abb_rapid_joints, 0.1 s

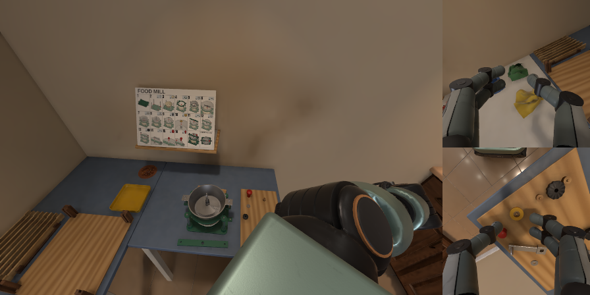R joints -55 54 106 40 -46 14, 143 -453 72, 0 0 -100, 100 8 0, 39, tips 0 -29 146, 12 27 147, -12 27 147. L joints -17 11 128 -31 -52 108, 507 366 364, 84 43 -34, 29 -87 -39, 32, tips 0 25 145, 12 -24 147, -12 -24 147. Torso joints 925. Base. Head -48 40. Camera 108 -65 896, 51 -57 -64, -75 -66 0
T_ROB_R: MoveAbsJ [-54.7,54.4,105.8,40.4,-46.1,13.5], vmax, fine, tool0;
T_ROB_R: g_MoveTo 38.9;
T_ROB_R: Set_thumb [0.0,-28.7,145.6];
T_ROB_R: Set_index [11.5,27.3,146.8];
T_ROB_R: Set_middle [-11.5,27.3,146.7];
T_ROB_L: MoveAbsJ [-17.3,11.0,127.7,-31.3,-51.8,108.2], vmax, fine, tool0;
T_ROB_L: g_MoveTo 32.2;
T_ROB_L: Set_thumb [0.0,25.1,145.4];
T_ROB_L: Set_index [11.5,-24.4,147.0];
T_ROB_L: Set_middle [-11.5,-24.0,146.7];
Set_torso [924.6];
Set_base [0.0,0.0,0.0];
Set_head [-48.4,40.0];

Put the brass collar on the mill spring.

T_ROB_R: MoveAbsJ [-52.5,51.0,104.0,39.6,-47.4,10.4], vmax, fine, tool0;
T_ROB_R: Set_thumb [0.0,-28.8,145.6];
T_ROB_R: Set_index [11.5,27.1,146.7];
T_ROB_R: Set_middle [-11.5,28.0,146.6];
T_ROB_L: MoveAbsJ [-17.3,11.0,127.7,-31.3,-51.8,108.3], vmax, fine, tool0;
T_ROB_L: g_MoveTo 32.8;
T_ROB_L: Set_thumb [0.0,25.7,145.3];
T_ROB_L: Set_index [11.5,-24.5,147.0];
T_ROB_L: Set_middle [-11.5,-24.8,146.7];
Set_base [0.0,0.1,0.0];
